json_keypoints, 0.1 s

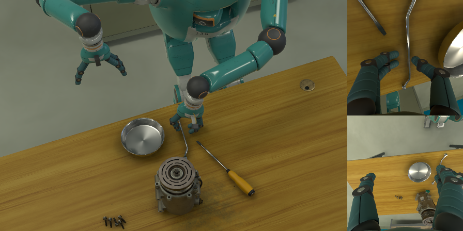R 357 -453 273, 0 0 -100, 0 100 0, 126, tips 0 -75 146, 12 74 147, -12 74 147. L 474 -215 22, -3 -20 -98, -15 -97 21, 26, tips 0 22 145, 12 -21 147, -12 -21 146. Camera 1523 -479 1729, -54 12 -83, 28 96 -4
{"right": {"points": [356.4, -452.6, 393.3, 356.6, -525.6, 273.3, 356.5, -379.5, 273.4], "thumb": [0.0, -74.9, 145.6], "index": [11.5, 73.6, 146.7], "middle": [-11.5, 73.6, 146.7]}, "left": {"points": [478.3, -190.4, 139.8, 470.6, -237.4, 27.2, 477.7, -192.5, 17.6], "thumb": [0.0, 22.4, 145.2], "index": [11.5, -21.0, 146.5], "middle": [-11.5, -21.3, 146.4]}}

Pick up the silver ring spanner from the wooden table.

{"right": {"points": [356.5, -452.4, 393.2, 356.6, -525.5, 273.2, 356.6, -379.4, 273.2]}, "left": {"points": [467.4, -168.3, 134.5, 456.2, -232.4, 31.1, 462.9, -189.8, 14.3], "thumb": [0.0, 22.6, 145.2], "middle": [-11.5, -21.2, 146.4]}}
